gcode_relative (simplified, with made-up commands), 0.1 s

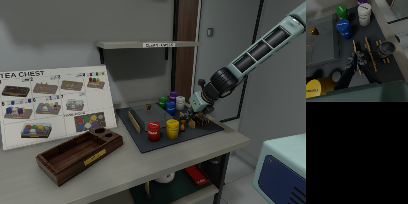R 596 13 40, 62 11 -78, 17 -99 0, 3. Camera -45 353 393, 90 -24 -36, -26 -97 0

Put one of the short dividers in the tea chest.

G91 G1 X0.0 Y0.0 Z11.0 A0.0 B0.0 C0.0 S0.4
